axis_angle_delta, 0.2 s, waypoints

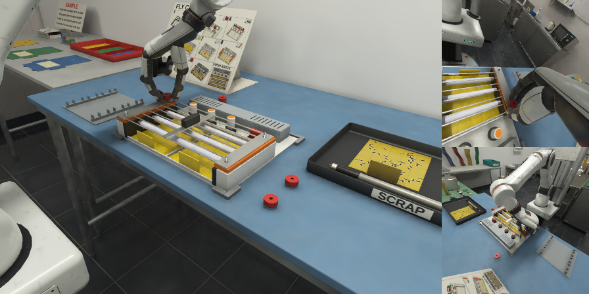R 595 165 82, -1 0 -100, -70 72 0, 21, tips 21 45 177, 34 88 178, 9 87 178, -14 57 94, -30 55 85. Base. Camera 77 -471 380, 66 55 -50, 65 -76 1

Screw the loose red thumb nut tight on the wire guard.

position: 0.0 0.0 0.0; gripper: 0.5; thumb: 0.1 1.0 -0.3; index: -0.1 -0.3 -0.1; middle: 0.0 -0.4 -0.2; ring: 0.0 0.0 -0.4; little: 0.0 0.1 -0.3
base: 0.0 0.0 0.0
